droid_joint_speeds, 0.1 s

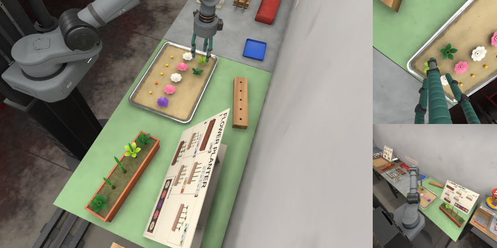R joints -37 -10 59 67 -17 63 31, 502 444 67, -1 0 -100, -2 -100 0, 63. Torso joints 778. Base. Camera 715 -353 871, -15 45 -88, 93 37 3

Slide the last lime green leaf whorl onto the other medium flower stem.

[-0.04, 0.03, 0.20, -0.24, -0.02, 0.06, -0.01, 0.51, 0.000, 0.000, 0.000, 0.00]
